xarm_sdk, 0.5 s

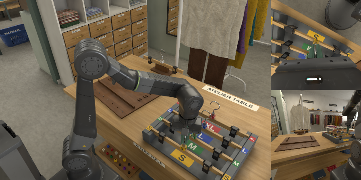R 377 -320 132, 1 0 -100, -46 89 0, 4. Base. Camera -177 -564 834, 59 54 -59, 65 -76 -5
arm.set_servo_cartesian([376.6, -319.6, 132.0, -179.9, 0.3, -152.6])
arm.set_gripper_position(27)
base.move(0.0, 0.0, 0.0)

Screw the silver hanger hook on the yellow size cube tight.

arm.set_servo_cartesian([377.4, -319.2, 132.3, -180.0, 0.1, -215.3])
arm.set_gripper_position(0)
